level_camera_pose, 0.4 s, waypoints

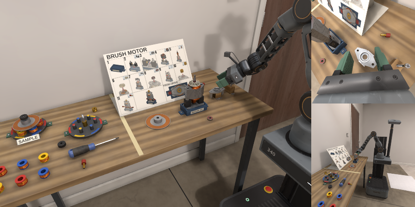R 291 542 984, -77 60 22, 29 2 96, 58. Base. Camera 634, -3 56 83, 100 6 0
R573635496423560522529502596058 B500500500

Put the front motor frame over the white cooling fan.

R569642497423560523530501595058
